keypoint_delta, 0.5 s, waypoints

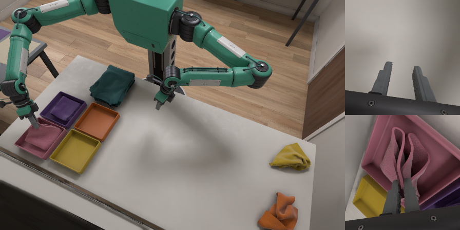R -650 954 478, 17 88 -45, -31 48 82, 7. L -26 867 559, -25 97 -5, 52 18 84, 34. Base. Camera 1049, 3 86 50, 100 -4 0

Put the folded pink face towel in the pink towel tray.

R496527513498504505501499498 L500500500 B500500500
